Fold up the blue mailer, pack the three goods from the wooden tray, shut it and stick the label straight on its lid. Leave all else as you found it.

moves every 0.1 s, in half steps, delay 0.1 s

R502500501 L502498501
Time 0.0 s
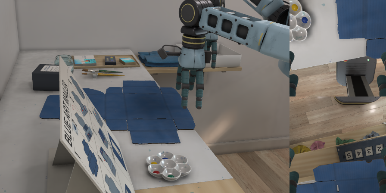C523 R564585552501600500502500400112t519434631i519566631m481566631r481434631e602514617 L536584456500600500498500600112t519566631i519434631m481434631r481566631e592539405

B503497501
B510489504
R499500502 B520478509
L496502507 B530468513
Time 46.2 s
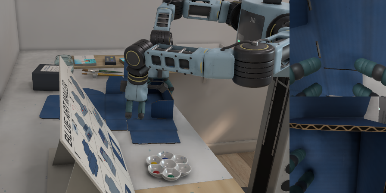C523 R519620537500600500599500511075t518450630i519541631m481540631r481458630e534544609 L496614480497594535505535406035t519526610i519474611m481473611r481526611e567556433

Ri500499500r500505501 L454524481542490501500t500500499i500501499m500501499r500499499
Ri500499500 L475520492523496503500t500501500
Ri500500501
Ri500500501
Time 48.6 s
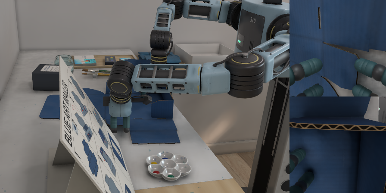C523 R519620537500600500599500511075t518450630i519541631m481540631r481458630e534544609 L487617480494583555510555417035t519526610i519475610m481475610r481526610e565561436

Rt500506501 L495454545t500496499i500505498m500505498r500495498
L494456555t500497499
L491466565503500499500t500497499i500504498m500504498r500495498
L492476572t500499500i500501499m500501499r500498499
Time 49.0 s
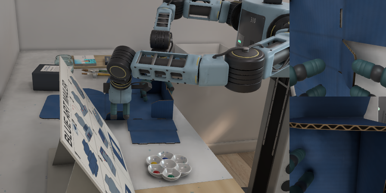C523 R519620537500600500599500511076t518449630i519541632m481540631r481457630e534544609 L487607487494584555510555417026t519521607i519480608m481479608r481521607e563558437

L490490576t500501501i500499500m500499500r500500501
Rt500507501i500498500r500506501 L490502576t500503502i500497501m500498501r500502502
Rm500496500 L491518574m500498501r500503502
Rt500508501r500507501 L491530570t500504502m500498501
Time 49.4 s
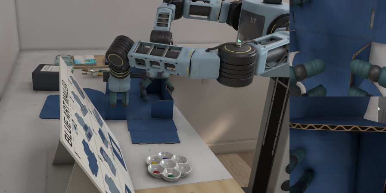C523 R519620537500600500599500511075t518449630i519541632m481540631r481457630e534544609 L485605499494583555510555417026t519520607i519478608m481478608r481520607e559557442

L491540561i500498501r500504502
L491544552t500501501i500503500m500502500r500501501
L494542542t500501500i500499501m500499500r500502501
Rt500506501i500500499m500498500r500505501 L497542532t500502501i500498501m500498501r500502501
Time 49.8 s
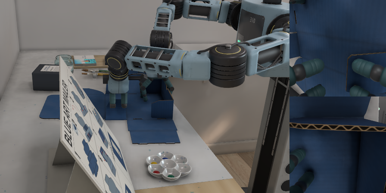C523 R519620537500600500599500511075t518450630i519541632m481540631r481457630e534544609 L484611508495583555510556417029t519523609i519478609m481478609r481522608e557559447

L498538521t500503501m500497501
Ri500501500m500499500r500504501 L498530512r500502501
hold
Ri500501500 L499506502i500499500
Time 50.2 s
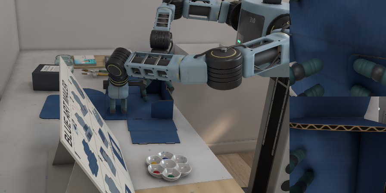C523 R519620537500600500599500511076t518450630i519542631m481540631r481457630e534544609 L484617511494583555510556418033t519525609i519476609m481475610r481524609e556562450

Rt500505501 L500486496
Rm500499500r500503501 L500466487
L503450472
L504444457
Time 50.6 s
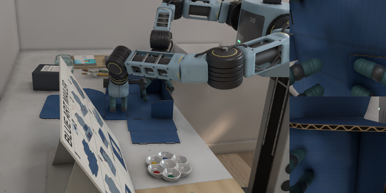C523 R519620537500600500599500511077t518450630i519542631m481540631r481457630e534544609 L484613509494583555510556418034t519525610i519475609m481475610r481525610e557561448

L506446436
L508454419
L510466402
L516478391
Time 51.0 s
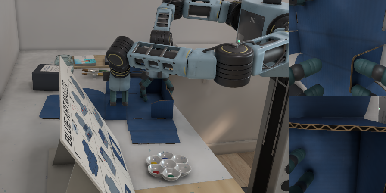C523 R519620537500600500599500511077t518450630i519542631m481540631r481457630e534544609 L485605499494583555510556418034t519525610i519475609m481475610r481525610e559558443

L534496394498500499500
L555510402494500499500
L569520410492500498500e571490433
L576524413492500498500
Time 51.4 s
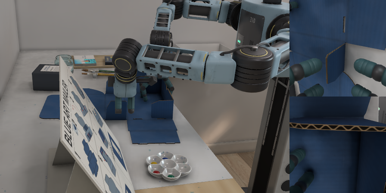C523 R519620537500600500599500511077t518450630i519542631m481540631r481457630e534544609 L492604481493584554510554417034t519525610i519475609m481475610r481525610e567556433

L579530417492502498500
L581536422493502496500
L581546434491502495500
L579554448491500495500
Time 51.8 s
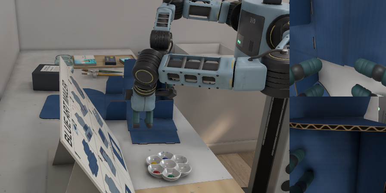C523 R519620537500600500599500511077t518450630i519542631m481540631r481457630e534544609 L505609467493586550510551414034t519525610i519475609m481475610r481525610e581555422

L563550465
L545536478496500498500
L524520488
hold
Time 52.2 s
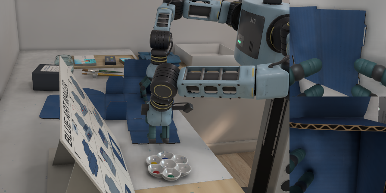C523 R519620537500600500599500511077t518449630i519542631m481540631r481457630e534544609 L516617460494588547511548413034t519525610i519475609m481475610r481525610e592555417

hold
L499502502
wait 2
L499510502
L499518502
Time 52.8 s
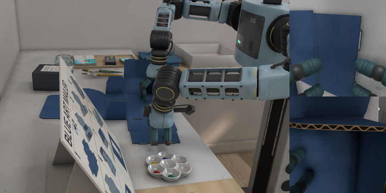C523 R519620537500600500599500511077t518450630i519542631m481540631r481457630e534544609 L516618460495588547511547413034t519525610i519475609m481475610r481525610e592556417

L499522502
L499520502
L499518502
L498516504
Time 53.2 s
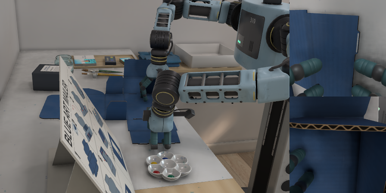C523 R519620537500600500599500511077t518450630i519542631m481540631r481457630e534544609 L517621460495588547511547413034t519525610i519475609m481475610r481525610e592556417

L497512510
L497506514
L498502517
L496502516
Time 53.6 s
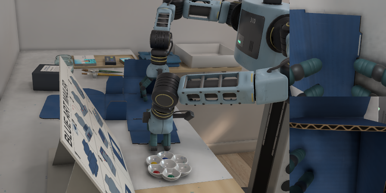C523 R519620537500600500599500511077t518449630i519542631m481540631r481457630e534544609 L516622462495588547511547413034t519525609i519475609m481475610r481525609e591557418

L497498514
L498494512t500499500
Rt500506501r500504501 L498490512t500499500
L496486512500500500500
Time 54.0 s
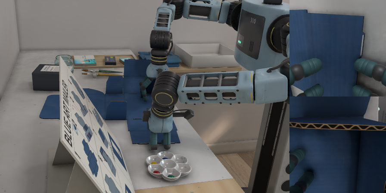C523 R519620537500600500599500511077t519450630i519542631m481540631r481457630e534544609 L516622462495588547511547412035t519526611i519475609m481475610r481526610e591557417

L498482512t500498499
L497478514t500498498
L496476516500500500500t500497498r500498499
Rt500505501r500503501 L496472521498500499500
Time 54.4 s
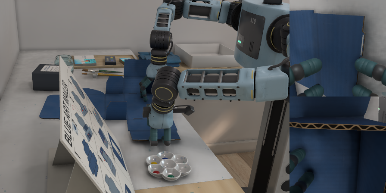C523 R519620537500600500599500511077t519450630i519543631m481540631r481458630e534544609 L516619462495589546511546412035t519526611i519475609m481475610r481526610e591556417

L495468527492500498500t500497498r500498499
Ri500501500 L494466533485500499500t500497498
Rm500499500 L492468541479500498500
L492470550477500497500
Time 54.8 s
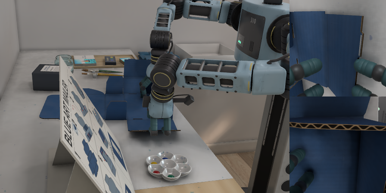C523 R519620537500600500599500511077t519449630i519543631m481540631r481457630e534544610 L516613465496591540511541409034t519525609i519475609m481475610r481525609e590555418

L491474556475500496500
L490480558477500497500
L491492543483500498500
L494500524t500500501r500501502
